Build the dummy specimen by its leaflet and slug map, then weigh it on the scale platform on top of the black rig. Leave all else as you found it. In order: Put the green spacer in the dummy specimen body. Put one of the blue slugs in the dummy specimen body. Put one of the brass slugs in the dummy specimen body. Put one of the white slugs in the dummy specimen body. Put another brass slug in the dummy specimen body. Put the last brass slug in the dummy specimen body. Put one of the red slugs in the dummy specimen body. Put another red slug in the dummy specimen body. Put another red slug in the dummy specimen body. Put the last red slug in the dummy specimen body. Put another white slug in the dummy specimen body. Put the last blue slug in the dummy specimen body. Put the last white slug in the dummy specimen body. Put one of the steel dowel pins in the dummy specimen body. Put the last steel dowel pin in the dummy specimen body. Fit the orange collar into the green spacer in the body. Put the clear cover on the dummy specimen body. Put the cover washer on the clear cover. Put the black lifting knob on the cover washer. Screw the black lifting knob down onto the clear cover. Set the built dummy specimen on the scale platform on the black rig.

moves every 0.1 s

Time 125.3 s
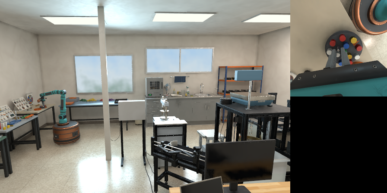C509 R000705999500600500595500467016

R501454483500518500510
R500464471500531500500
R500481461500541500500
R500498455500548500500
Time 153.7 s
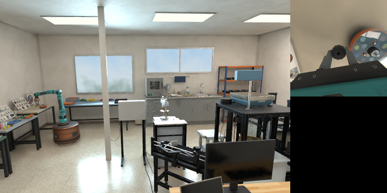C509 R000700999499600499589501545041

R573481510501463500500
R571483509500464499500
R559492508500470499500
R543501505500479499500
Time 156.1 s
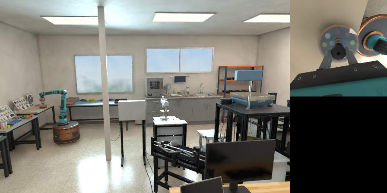C509 R000699999500600500595500533041

R501500500500575500500
R501500500500576500500
R501500500500576500500
R501500500500576500500
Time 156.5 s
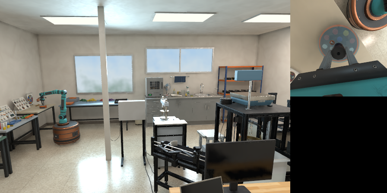C509 R000699999500600500588500452041

R501500500500575500500
R502500500500575500500
R502500500500575500500
R502500500500576500500
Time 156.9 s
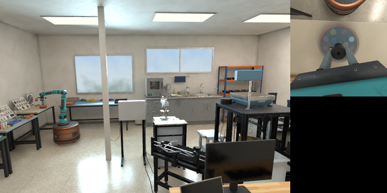C509 R000699999499600500535500406041

R502500500500576500500
R502500500500576500500
R502500499500575499500
R502500499500575499500
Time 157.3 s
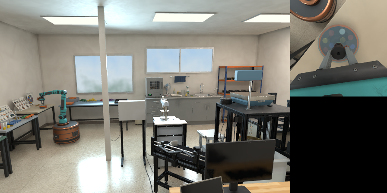C509 R000699999500600500454500411041

R502500499500576500500
R502500499500576500500
R502500499500576500500
R502500499499575500500
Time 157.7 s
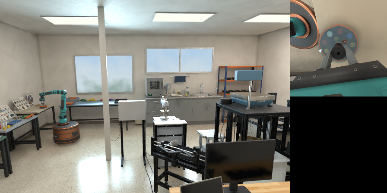C509 R000699999500600501403500474041

R502500499499575500500
R501500499499575500500
R501500499499576500500
R501500499500576500500
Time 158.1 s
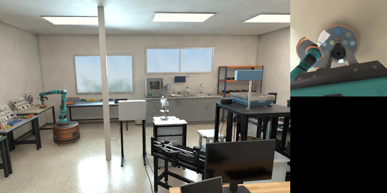C509 R000699999500600500421500562041

R501500499500575500500
R501500499500567500500
R501500499500555500500
R501500499500537500500
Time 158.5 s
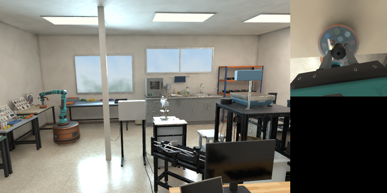C509 R000699999501600500481500598041

hold
hold
hold
hold
hold
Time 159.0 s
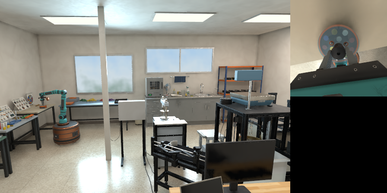C509 R000699999501600500493500600041

R501500499500500500513
hold
hold
hold
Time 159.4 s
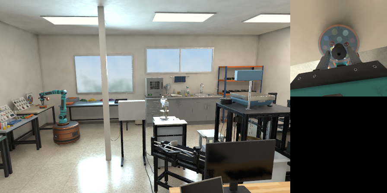C509 R000700999501600500493500600054

R501498500500495501500
R501499500500484501500
R501499500500469500500
R501499500500451500500
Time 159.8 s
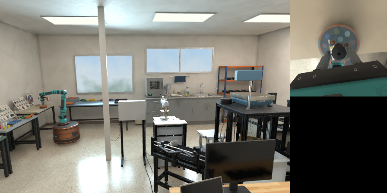C509 R000700999500600500480500598054

R501499500500437500500
R501499500500429500500
R501499500500426500500
R501499500500425500500
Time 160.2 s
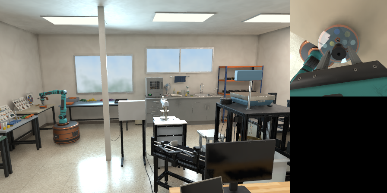C509 R000700999501600500420500560054

R501499500500424500500
R501499500500424501500
R501499500500424501500
R501499500500425501500
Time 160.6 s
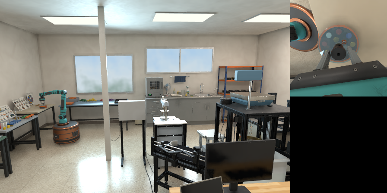C509 R000700999500600500404500472054

R501498500500425500500
R501498500500425500500
R501498500500424500500
R502499500500424500500
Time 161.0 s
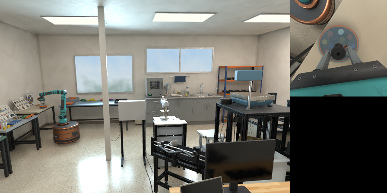C509 R000700999500600501456501410054

R502499500499424501500
R501499501499425500500
R501499501499425500500
R500499500500425500500
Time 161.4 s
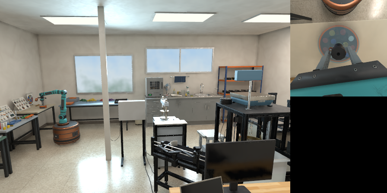C509 R000700999500600500536500407054

R501499500500425500500
R501499500500424500500
R501499500499424500500
R501499500499424500500
